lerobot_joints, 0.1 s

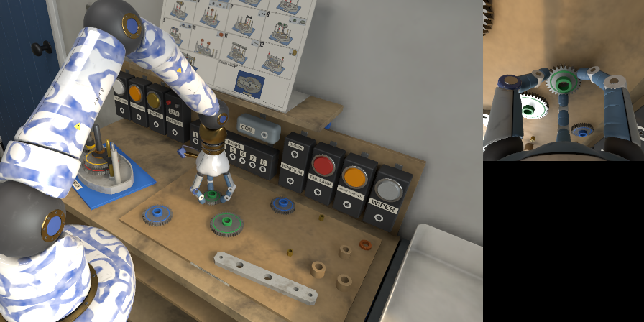R joints -17 46 -21 99 24 39 0, 545 14 30, 1 0 -100, 96 -29 1, 49, tips 0 -32 146, 28 16 146, -28 16 146. Torso joints 581. Base. Camera -122 -467 685, 72 43 -55, 54 -84 7
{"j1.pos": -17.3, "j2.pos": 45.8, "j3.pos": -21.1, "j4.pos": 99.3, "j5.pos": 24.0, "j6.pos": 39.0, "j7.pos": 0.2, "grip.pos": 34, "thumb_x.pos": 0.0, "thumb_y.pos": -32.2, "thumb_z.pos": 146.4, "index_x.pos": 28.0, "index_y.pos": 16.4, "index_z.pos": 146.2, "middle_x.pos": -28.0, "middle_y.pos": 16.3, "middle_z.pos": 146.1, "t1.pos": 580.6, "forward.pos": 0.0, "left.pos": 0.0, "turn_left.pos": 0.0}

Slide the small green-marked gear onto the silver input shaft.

{"j1.pos": -20.2, "j2.pos": 41.6, "j3.pos": -22.5, "j4.pos": 101.8, "j5.pos": 22.6, "j6.pos": 40.8, "j7.pos": 2.5, "grip.pos": 24, "thumb_x.pos": 0.0, "thumb_y.pos": -20.7, "thumb_z.pos": 143.0, "index_x.pos": 13.4, "index_y.pos": 7.7, "index_z.pos": 140.8, "middle_x.pos": -14.2, "middle_y.pos": 8.9, "middle_z.pos": 140.8, "t1.pos": 580.9, "forward.pos": 0.0, "left.pos": -0.2, "turn_left.pos": 0.0}
